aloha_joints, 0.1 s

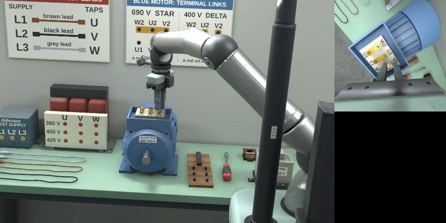R joints -78 46 -53 73 36 78 144, 441 458 242, -1 0 -100, 89 -46 0, 17. Torso joints 513. Camera -1182 352 800, 94 5 -34, 6 -100 4
[-1.354, 0.803, -0.917, 1.267, 0.627, 1.364, 2.512, 0.16, 0.513]

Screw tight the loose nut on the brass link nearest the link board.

[-1.356, 0.807, -0.920, 1.262, 0.623, 1.366, 2.516, 0.22, 0.513]
